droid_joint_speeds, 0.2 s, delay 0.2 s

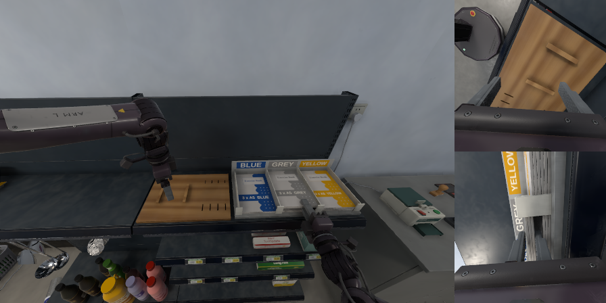R joints -23 67 -33 121 52 -13 -46, 491 -319 1085, 100 -2 -6, -6 0 -100, 16. L joints 124 32 -125 91 -74 28 77, 532 195 1171, 0 0 -100, 92 38 0, 100. Torso joints 866. Base. Camera 143 -5 1594, 81 -3 -58, -4 -100 0

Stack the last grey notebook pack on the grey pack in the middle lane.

[-0.45, 0.28, -0.04, 0.28, 0.49, 0.12, -0.08, 0.86, 0.00, 0.00, 0.00, -0.01, 0.00, 0.00, 0.00, 0.09, 0.000, 0.000, 0.000, 0.00]
